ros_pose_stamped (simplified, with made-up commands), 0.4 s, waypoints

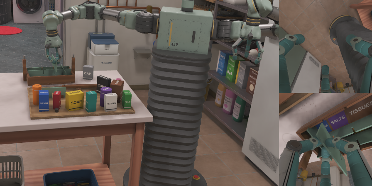R 116 -689 1005, -7 10 -99, -51 -86 -5, 10, tips 0 -15 146, 7 4 145, -14 8 146. L 368 286 1214, 0 0 -100, 34 -94 0, 92, tips 0 53 146, 47 -27 147, -46 -27 147. Base. Camera 2045 -20 1648, -93 -9 -37, -13 99 8
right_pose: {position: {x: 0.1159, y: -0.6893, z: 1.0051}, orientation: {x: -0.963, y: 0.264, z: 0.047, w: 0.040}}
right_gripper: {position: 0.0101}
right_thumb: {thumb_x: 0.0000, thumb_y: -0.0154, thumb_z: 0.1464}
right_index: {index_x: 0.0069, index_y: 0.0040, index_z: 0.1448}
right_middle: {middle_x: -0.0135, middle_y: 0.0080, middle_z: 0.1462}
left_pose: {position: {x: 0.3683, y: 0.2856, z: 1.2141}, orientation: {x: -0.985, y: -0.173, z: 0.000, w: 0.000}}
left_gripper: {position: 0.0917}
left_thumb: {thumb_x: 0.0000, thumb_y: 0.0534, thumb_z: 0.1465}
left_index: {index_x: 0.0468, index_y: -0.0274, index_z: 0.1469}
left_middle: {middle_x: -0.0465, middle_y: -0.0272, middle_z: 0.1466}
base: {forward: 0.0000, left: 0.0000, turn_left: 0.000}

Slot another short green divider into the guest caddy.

right_pose: {position: {x: 0.1166, y: -0.6892, z: 0.9836}, orientation: {x: -0.963, y: 0.264, z: 0.046, w: 0.040}}
right_gripper: {position: 0.0000}
right_thumb: {thumb_x: 0.0000, thumb_y: -0.0132, thumb_z: 0.1456}
right_index: {index_x: -0.0015, index_y: -0.0016, index_z: 0.1396}
right_middle: {middle_x: -0.0083, middle_y: 0.0099, middle_z: 0.1446}
left_pose: {position: {x: 0.3681, y: 0.2856, z: 1.2142}, orientation: {x: -0.985, y: -0.173, z: 0.000, w: 0.000}}
left_gripper: {position: 0.0916}
left_thumb: {thumb_x: 0.0000, thumb_y: 0.0529, thumb_z: 0.1464}
left_index: {index_x: 0.0465, index_y: -0.0272, index_z: 0.1469}
left_middle: {middle_x: -0.0466, middle_y: -0.0267, middle_z: 0.1466}
